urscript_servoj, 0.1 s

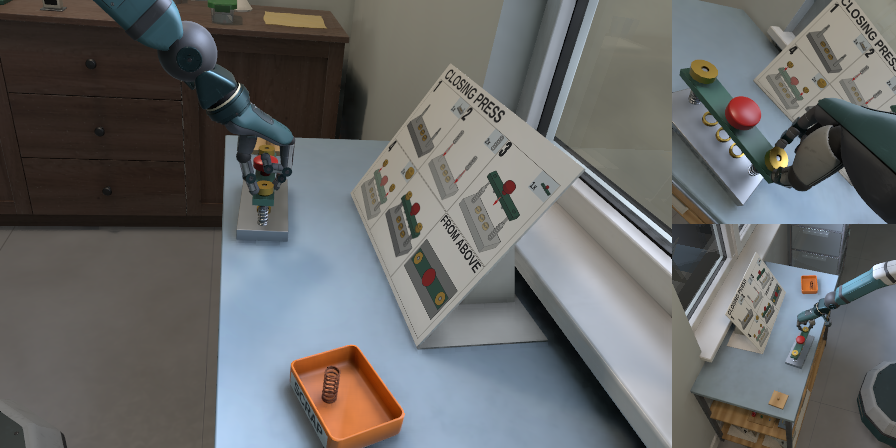R joints 14 28 107 8 0, 630 -131 96, 0 0 -100, 97 -25 0, 11, tips 5 28 124, 18 64 125, 6 44 70. Torso joints 485. Camera 287 -837 502, 49 71 -51, 85 -51 10
servoj([0.2516, 0.4963, 1.8618, 0.1375, -0.0021])
rq_move(225)
set_thumb([0.005, 0.028, 0.124])
set_index([0.018, 0.064, 0.125])
set_middle([0.006, 0.044, 0.070])
set_torso([0.485])

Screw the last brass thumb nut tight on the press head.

servoj([0.2541, 0.4947, 1.8628, 0.1394, 0.0003])
rq_move(222)
set_thumb([0.015, 0.025, 0.125])
set_index([0.014, 0.067, 0.125])
